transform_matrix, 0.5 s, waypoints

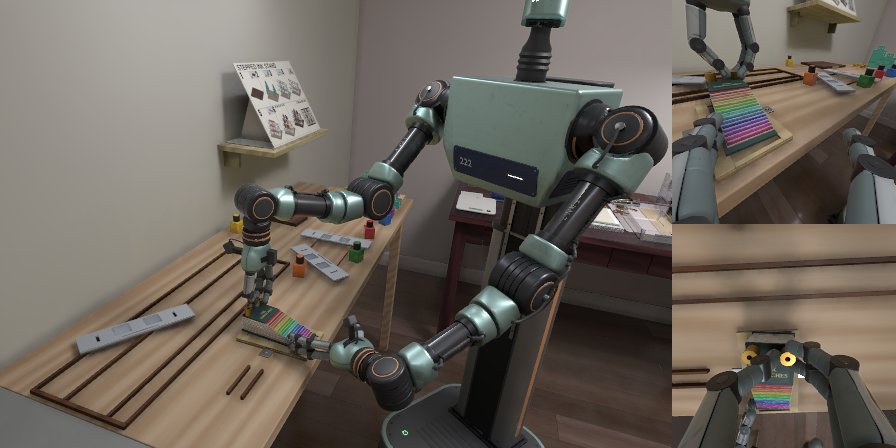R 621 -191 69, 0 0 -100, -79 -61 0, 5, tips 0 -11 145, 12 10 146, -12 12 147. L 525 -53 33, -5 -98 -21, -100 5 0, 126, tips 0 75 145, 12 -74 147, -12 -76 146. Base. Camera 957 594 615, -52 -76 -39, -83 55 5
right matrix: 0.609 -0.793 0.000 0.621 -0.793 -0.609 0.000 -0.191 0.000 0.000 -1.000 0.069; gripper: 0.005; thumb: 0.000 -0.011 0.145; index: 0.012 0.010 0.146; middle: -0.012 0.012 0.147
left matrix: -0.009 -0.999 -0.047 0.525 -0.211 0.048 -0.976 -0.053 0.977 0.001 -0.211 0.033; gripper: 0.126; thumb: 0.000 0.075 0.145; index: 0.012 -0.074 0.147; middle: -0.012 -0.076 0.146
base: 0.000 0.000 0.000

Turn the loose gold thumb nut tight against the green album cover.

right matrix: 0.363 -0.932 -0.004 0.621 -0.932 -0.363 0.000 -0.191 -0.002 0.003 -1.000 0.068; gripper: 0.000; thumb: 0.000 0.000 0.140; index: 0.012 0.004 0.144; middle: -0.012 0.002 0.143
left matrix: -0.008 -0.999 -0.048 0.525 -0.211 0.049 -0.976 -0.053 0.977 0.002 -0.211 0.033; index: 0.012 -0.073 0.147; middle: -0.012 -0.072 0.147
base: 0.000 0.000 0.001
